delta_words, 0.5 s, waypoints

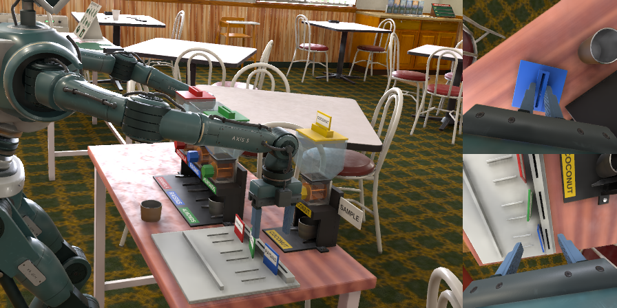R 137 566 1180, 0 100 0, 91 0 42, 70. L -3 638 1819, 23 97 -11, -42 -1 -91, 18. Base. Camera 667, 3 31 95, 100 -8 0

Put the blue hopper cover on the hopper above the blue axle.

R right 0 L right 14 up 180 away 7 tipnear 1 cw 10 tipright 2 close 9 B500500500
